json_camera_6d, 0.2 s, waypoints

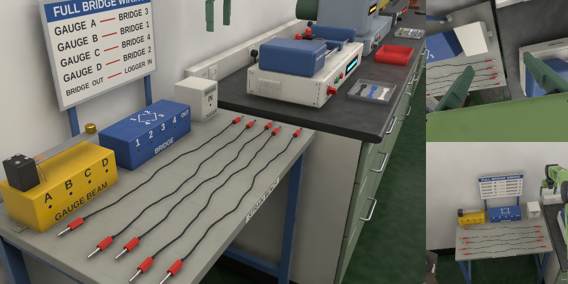R 18 -382 1252, 0 88 47, 48 -41 78, 104. Base. Camera 542, 0 -88 -47
{"arm": {"position": [0.018, -0.382, 1.252], "rotation": [-0.879, -0.222, 0.422, 0.476, -0.410, 0.778], "gripper": 0.104}, "base": [0.000, 0.000, 0.000]}

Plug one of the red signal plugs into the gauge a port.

{"arm": {"position": [0.018, -0.382, 1.252], "rotation": [-0.879, -0.222, 0.422, 0.476, -0.412, 0.777], "gripper": 0.104}, "base": [0.000, -0.009, 0.084]}
